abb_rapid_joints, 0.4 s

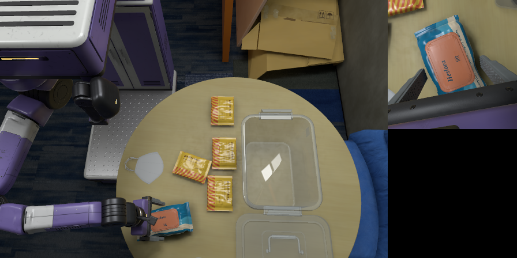R joints 20 90 -107 118 -101 53 8, 665 326 60, -1 37 -93, 100 4 0, 110. Torso joints 328. Camera 773 517 1209, -38 -7 -92, -3 100 -6
MoveAbsJ [20.4,89.9,-107.1,118.0,-101.4,53.4,8.0], vmax, fine, tool0;
g_MoveTo 110.0;
Set_torso [328.4];

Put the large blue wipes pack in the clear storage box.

MoveAbsJ [19.2,88.0,-108.9,113.6,-97.2,52.0,-6.4], vmax, fine, tool0;
